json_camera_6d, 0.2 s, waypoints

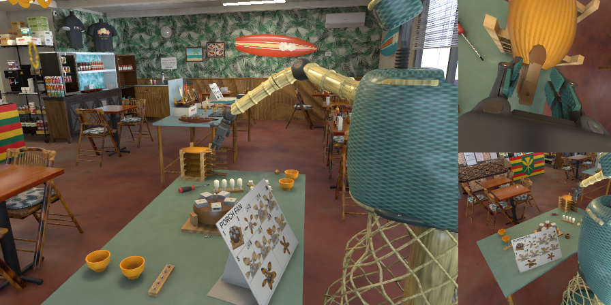R -80 -44 2051, -36 80 48, 22 -43 87, 54. Base. Camera 1491, -2 -96 -27
{"arm": {"position": [-0.080, -0.044, 2.051], "rotation": [-0.907, -0.420, 0.024, 0.222, -0.431, 0.875], "gripper": 0.054}, "base": [0.000, 0.000, 0.000]}

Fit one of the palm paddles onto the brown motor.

{"arm": {"position": [-0.086, -0.031, 2.060], "rotation": [-0.906, -0.422, 0.024, 0.223, -0.431, 0.874], "gripper": 0.054}, "base": [0.000, 0.000, 0.000]}
